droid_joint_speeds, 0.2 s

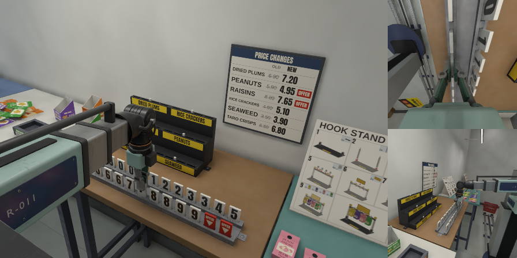R joints 81 83 60 58 0 -83 -81, 144 -566 63, 0 0 -100, 1 -100 0, 5. Torso joints 689. Base. Camera -296 -53 612, 41 -78 -46, -87 -49 5

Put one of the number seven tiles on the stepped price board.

[0.00, 0.17, 0.009, 0.009, 0.00, -0.17, 0.00, 1.00, 0.000, 0.000, 0.000, 0.00]
